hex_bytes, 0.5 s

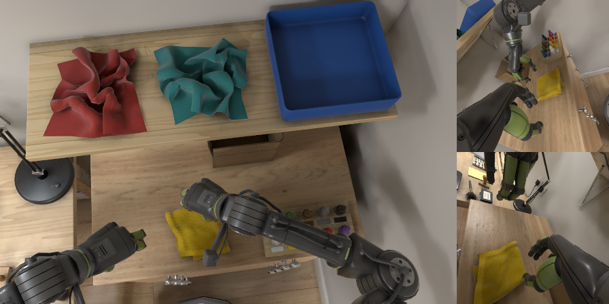R -52 930 169, 0 100 1, -85 0 53, 36, tips 15 21 124, 24 73 125, 6 73 125, -10 40 66, -21 39 60. L -208 877 70, -4 100 8, -81 1 -58, 37, tips 15 -21 124, 23 -72 125, 7 -73 125, -10 -40 66, -22 -39 60. Base. Camera 1044, 1 95 32, 100 -1 0

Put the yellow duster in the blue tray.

80D7FB81B8028058A141980171D8008038E27FA7FB8E97F88008008008008008008008008008028077FC9E3800800800800800800800800800800800800800800800800800800
